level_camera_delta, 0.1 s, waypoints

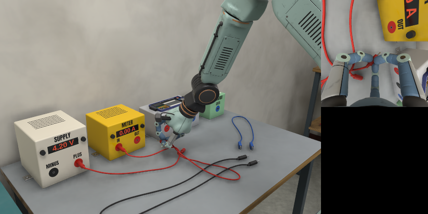R 9 474 906, -48 83 27, 7 -27 96, 7, tips 0 -13 133, 6 4 129, -11 8 133. Base. Camera 514, 0 36 93, 100 0 0

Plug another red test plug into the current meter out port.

R478500485502491503493t500504497i500500501m506495495 B500500500
